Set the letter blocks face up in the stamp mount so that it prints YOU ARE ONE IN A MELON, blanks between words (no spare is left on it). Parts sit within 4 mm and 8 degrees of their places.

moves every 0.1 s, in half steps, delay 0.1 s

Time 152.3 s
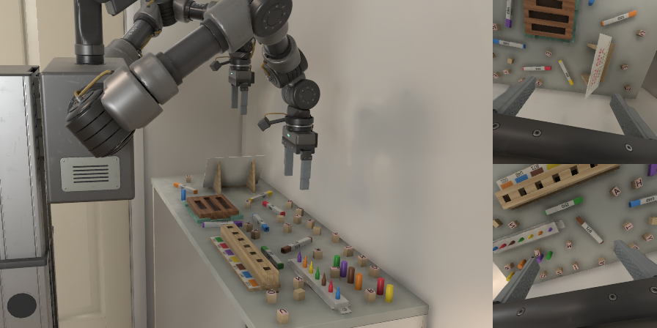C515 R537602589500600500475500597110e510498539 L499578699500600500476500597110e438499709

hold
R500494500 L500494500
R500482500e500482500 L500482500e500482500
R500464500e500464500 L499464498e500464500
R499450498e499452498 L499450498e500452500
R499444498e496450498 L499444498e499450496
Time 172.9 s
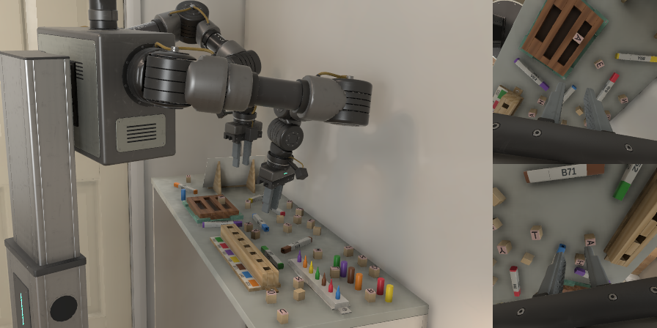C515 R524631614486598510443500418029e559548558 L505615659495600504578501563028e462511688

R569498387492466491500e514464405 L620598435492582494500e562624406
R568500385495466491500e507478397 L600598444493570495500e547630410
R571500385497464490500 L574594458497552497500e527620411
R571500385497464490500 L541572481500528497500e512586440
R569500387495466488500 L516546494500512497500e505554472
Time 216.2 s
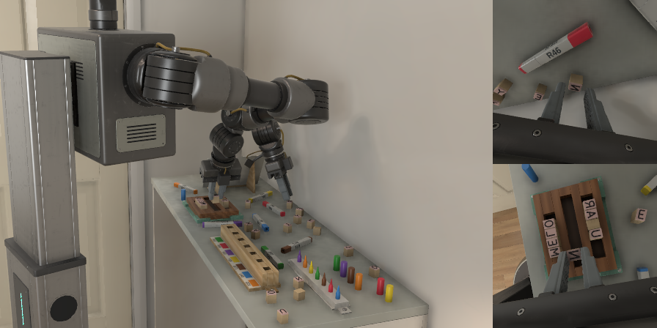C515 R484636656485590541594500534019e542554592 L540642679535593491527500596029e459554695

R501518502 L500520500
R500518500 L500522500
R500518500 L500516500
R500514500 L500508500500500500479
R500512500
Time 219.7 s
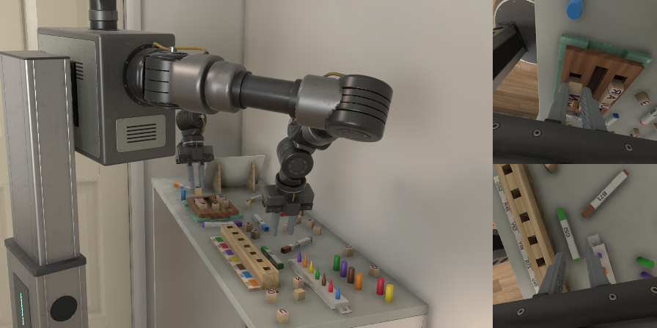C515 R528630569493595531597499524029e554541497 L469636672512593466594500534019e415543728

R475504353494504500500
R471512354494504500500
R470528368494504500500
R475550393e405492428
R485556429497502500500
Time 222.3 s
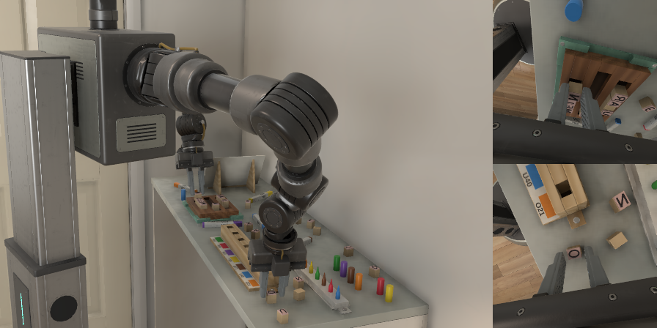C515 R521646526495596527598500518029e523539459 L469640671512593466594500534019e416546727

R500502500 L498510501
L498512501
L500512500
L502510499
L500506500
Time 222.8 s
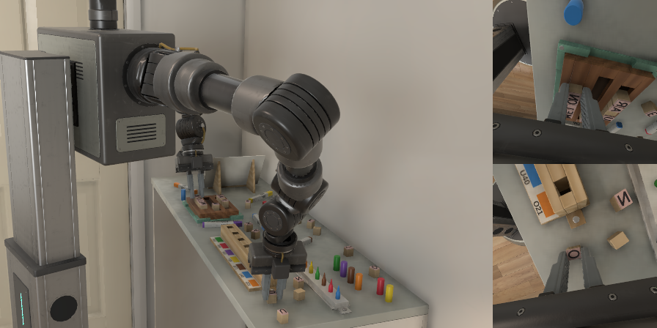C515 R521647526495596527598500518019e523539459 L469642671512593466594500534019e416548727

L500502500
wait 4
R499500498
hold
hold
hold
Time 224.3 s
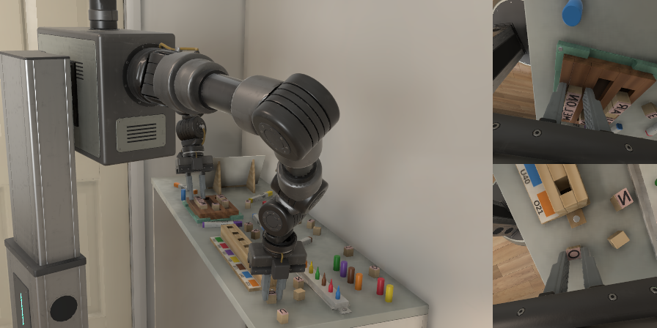C515 R521647525495596527598500518019e523539459 L469643671512593466594500534026e416549727

R498474501 L496480501501504502503
R500448503e479482484 L485454504505516503500
R502428509 L469434510513532502500
R509436532 L452424517523554502500
R519458565 L434428524531572503500e520412493
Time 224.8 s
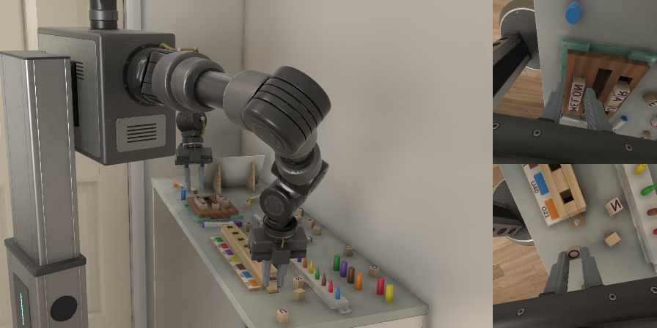C515 R521637526495596527598500518019e519535456 L466635672508595469597500523029e417541727

R531482608498496501500 L425448529536582499500e519424489
R540496637 L428472530536580496500e514450491
R538500654500496500500 L443490525527566495500e507472496
R531498654500496500500 L457496518519546494500
R522498649500494500500 L475500508509524498500
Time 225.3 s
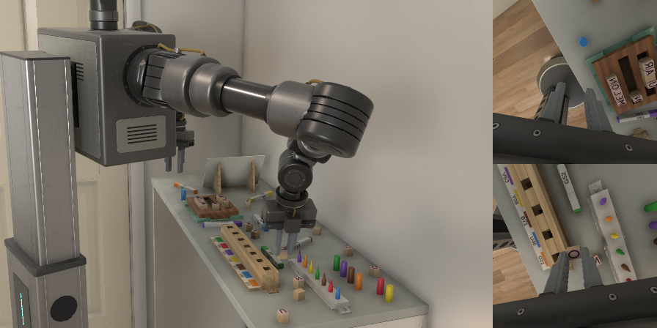C515 R529632553494596527598501521019e543543479 L449623678498600496592500460029e420526726

R515500645
R505500642502496499500 L500500500500502500500
R497500639502496499500
R486500635500494497500e526506651
R476498633e515500647 L497500500
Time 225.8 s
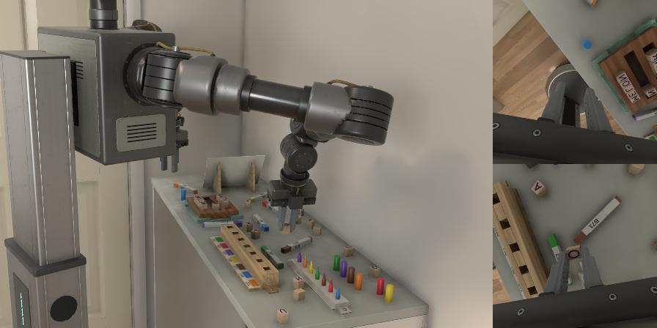C515 R532632591493596526597501525019e560548519 L446623679500600500587500450029e420525726

R464498628500496500500e499502648
R454498623500496500500e489506638
R443500619502494499500e479508633
R434500614e468506632
R424500611500496500500
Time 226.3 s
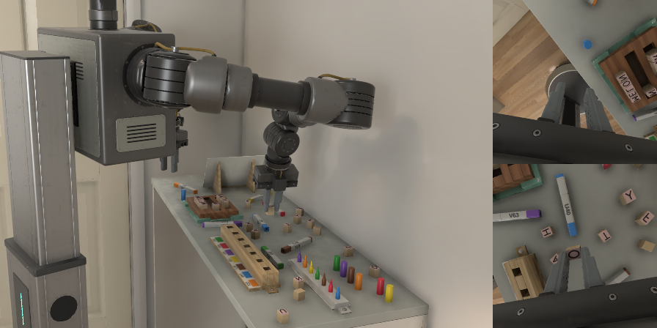C515 R522632624492596526596500529019e559549557 L446623679500600500587500450029e420525726

R417498609500496500500
R412502606500494500500
R411506602 L500500500
R425514582503496500500
R444520561
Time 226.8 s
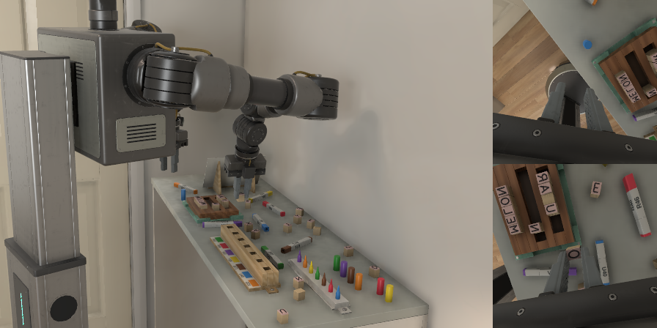C515 R500633652491596525595500533019e544551590 L446623679500600500587500450029e420526726

R469520531
R489512512
hold
hold
hold
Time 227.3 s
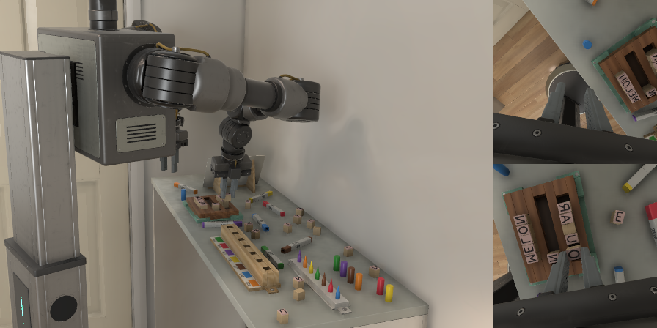C515 R493637660491596526594500534019e537554598 L446623679500600500587500450029e420526726

hold
R497506500500498500500
R496512498
R497516500
R500516500
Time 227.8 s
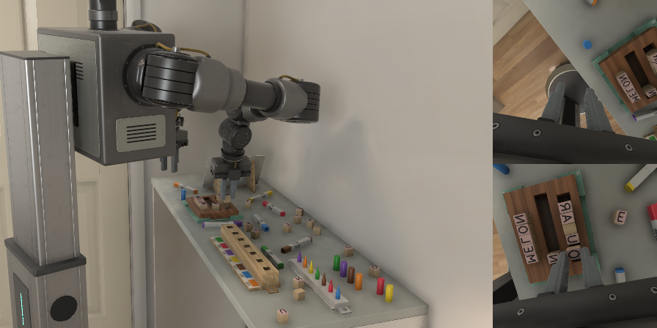C515 R492638660490596526594500534019e537555598 L446623679500600500587500450029e420526726

R498516501
R498514501
R500514503
R500512503
R498512501
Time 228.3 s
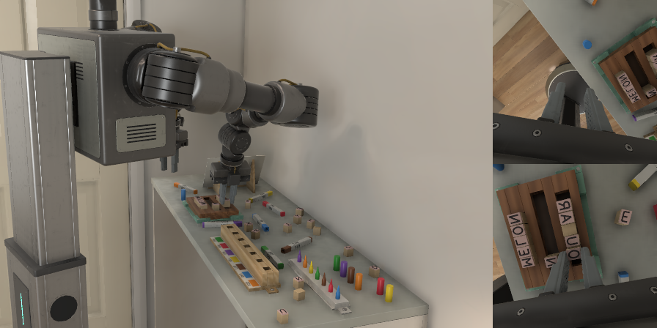C515 R492642660491596526594500534019e536557598 L446623679500600500587500450029e420526726

R498506501
hold
hold
R500500500500500500510
R500500500500500500507
hold
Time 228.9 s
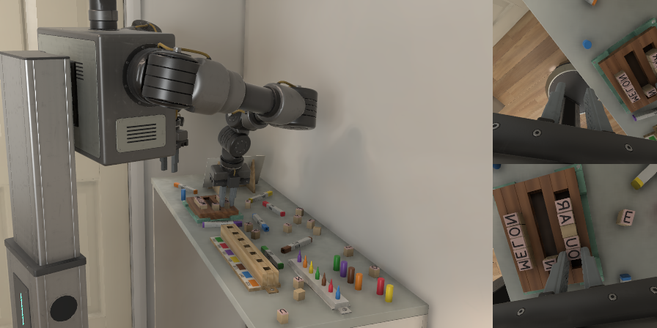C515 R492643661491596526594500534019e536558598 L446623679500600500587500450029e420526726

hold
hold
R500490497
R503476495499498498503 L502498499
R515452477 L509488498502500499500
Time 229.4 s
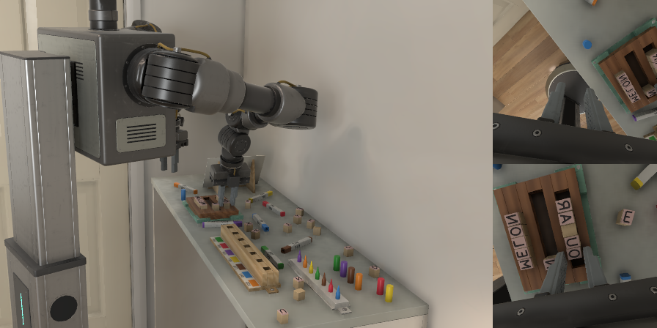C515 R492642660491596526594500534026e536558598 L446623679500600500587500450029e420526726

R527438454497498500500 L523480496503500497500
R548448423494496500500 L553480489507500496500
R561470399493494498500 L587486482510500494500
R568490385492492496500e562478409 L616492476512500492500
R568498382492492496500e556482402 L628498475515500493500
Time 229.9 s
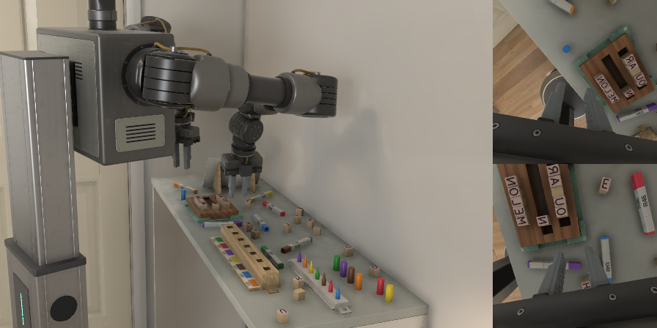C515 R502631643492597522593499538029e546549587 L459620677503600505587500450029e429522721

R564500380492492496500e551484396 L631500475516500491500
R558500380490494498500e544486394 L630500477515500490500
R554498378490494498500e536486394 L631498475515500490500
R551500378492492496500e531486388 L631498475515500490500
R549502375492492496500 L631498475515500490500
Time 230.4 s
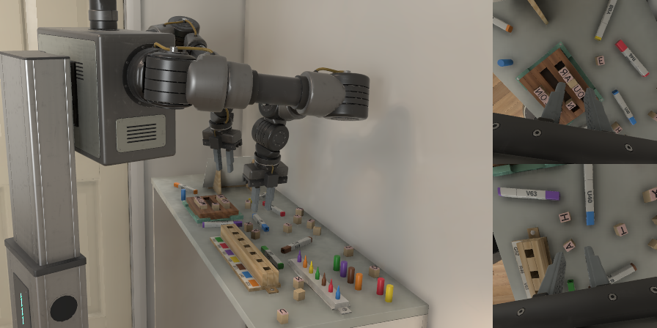C515 R518631613493599515590500544029e559545561 L493620671510598518587500450029e454521703

R545500373492492496500 L632500477515500490500
R538500371492492496500 L632510477517500489500e568518395
R533498372492494496500 L631522478517500489500
R529498373492494496500 L625544478515500490500
R524500380493494498500 L617562480514500491500
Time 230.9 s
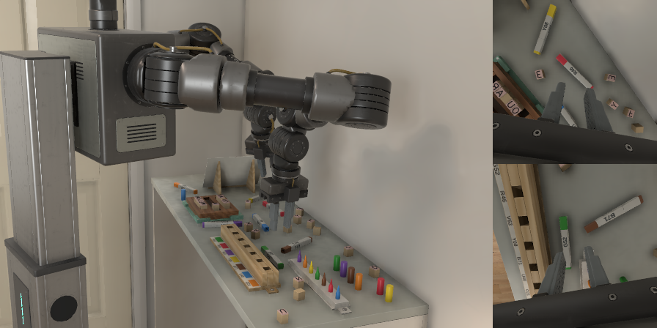C515 R528631580496600508587500549029e562543529 L527622665517594531587500450029e472526677

R517500402495494497500 L586560487512500492500
R511500430496496498500 L552546493
R507500447496496498500 L530536498503500495500e504558468
R506498451496498498500 L526534499503502495500e498576479
R506498448496498498500 L526534496e489590481
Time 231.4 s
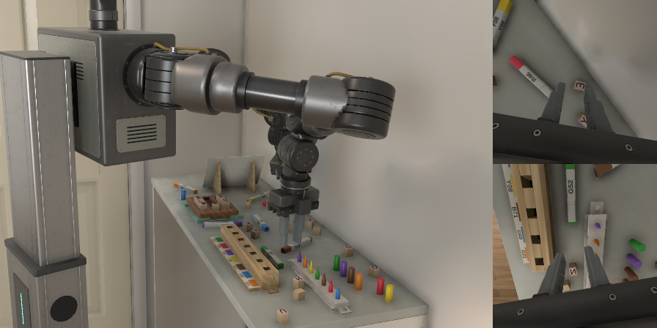C515 R532631558497600504585500553029e557542505 L544635662521590537587500451029e479543656

R509508427496496498500 L513534500e488578489
R511522396495494497500 L501532504503498500500e491556492
R510538392495494497500 L498520504e494528500
R507554413496496495500 Le497512500
R504552449497498497500
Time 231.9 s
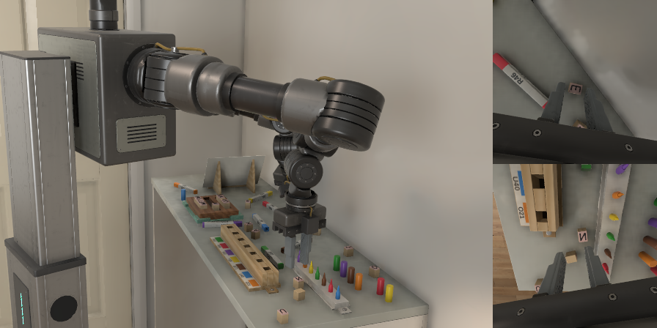C515 R535636537499600501582500557029e547542484 L546642661522590539587500451029e477559652

R503536479
R500518497 L503502503
R500506500
hold
hold
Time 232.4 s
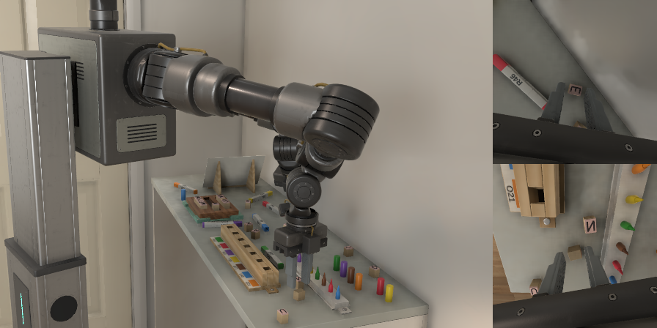C515 R536643532500600500582500557029e543544480 L547642662522590539587500451029e477559653

hold
L502508499498502501500e497510497
L502516499e496518495
L500522500498502501500e495522497
L500520500e495522497
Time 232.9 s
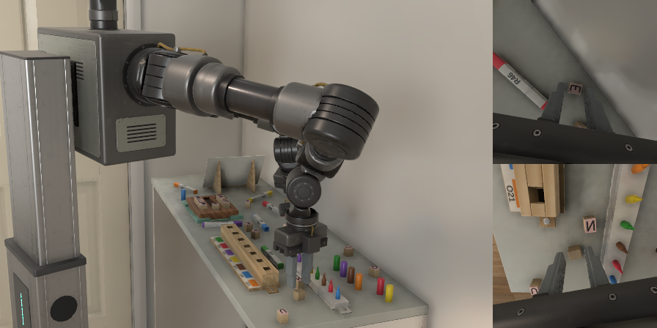C515 R536643532500600500582500557029e543544479 L547644661522590538586500450029e476561652

L498514501e496516498
L500508500e499506496
Le499504498
hold
hold
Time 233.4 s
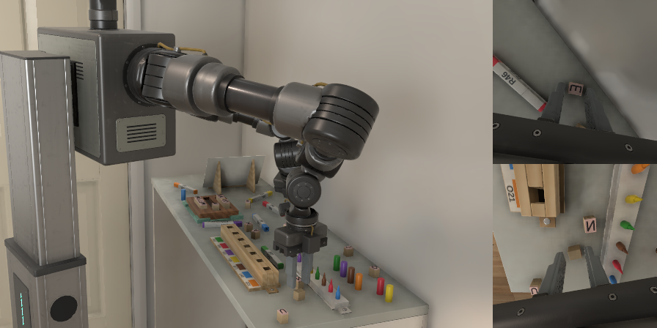C515 R536643532500600500582500557029e543544480 L547647661522590537586500449029e476564651

L498500501500500500479
hold
hold
L500498500
hold
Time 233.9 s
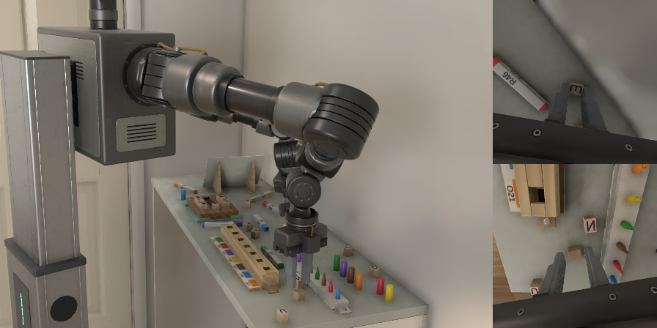C515 R535643532500600500582500557029e543544480 L547647661522590537586500449019e475564652

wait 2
L500488500
L500472500
L498444501500502500500
L493428501500506500500
L479438502500522500500
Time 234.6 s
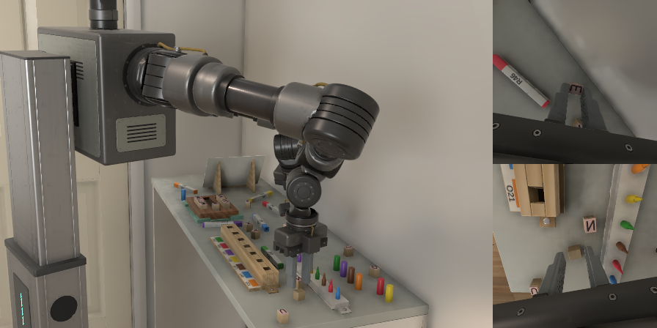C515 R536643532500600500582500557029e543544480 L547639661523590537586500448019e476561655

L463460503501538502500
L446480504501552502500e459496616
L434494503498562501500e447498621
L426502502498570501500e434496627
L415502501498584501500e420488628
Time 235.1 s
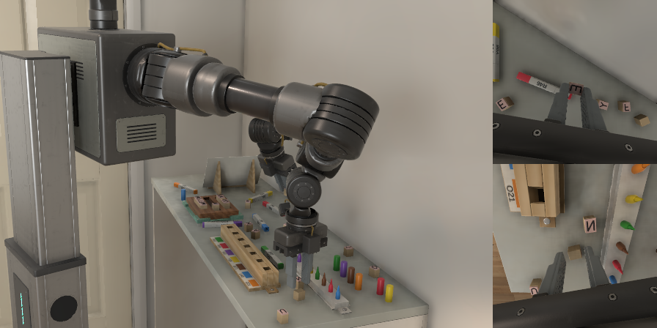C515 R536643532500600500582500557029e543544480 L535631661536590526558500419019e468558680

L401502500500596503500e403490630
L392502500498604501500e383502625
L391502501498606501500e378514606
L393500501498606501500e383506588
L395500500498606501500e398496568
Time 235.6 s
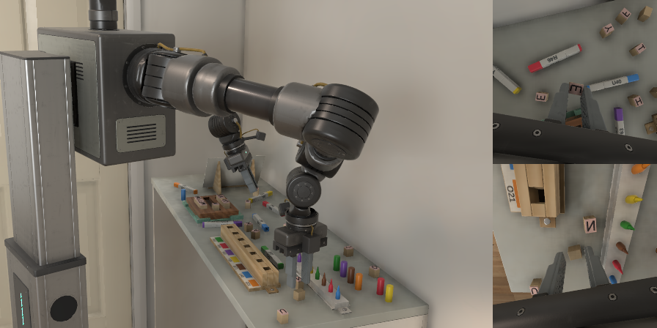C515 R535643532500600500582500557029e543544479 L510631662542590491477501403019e443558710

L397504499498606501500e416486553
L397508499498604501500
L411514500497590503500
L430520501497570503500
L459520501498544501500
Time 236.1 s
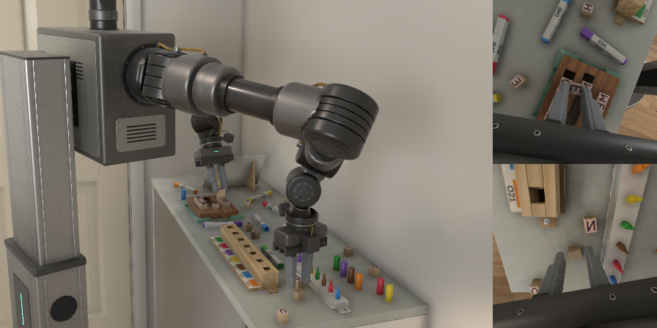C515 R535643532500600500582500557029e543544480 L485633662520590462411500454019e424555722

L482514500500520500500
L494508500
hold
L500500500
hold
hold
